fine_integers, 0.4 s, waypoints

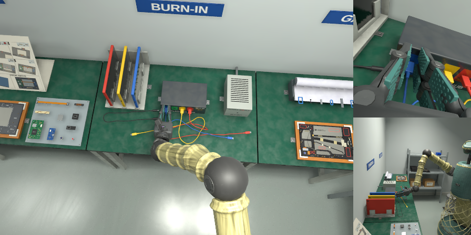R 930 -311 75, 83 -43 -35, -46 -89 0, 15. Base. Camera 468 -171 1306, 31 -13 -94, -39 -92 0
93049,-31109,7475,23070,-5622,16081,1486,0,0,0

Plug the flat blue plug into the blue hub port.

93864,-31579,7451,22897,-5587,16287,0,6,0,-4
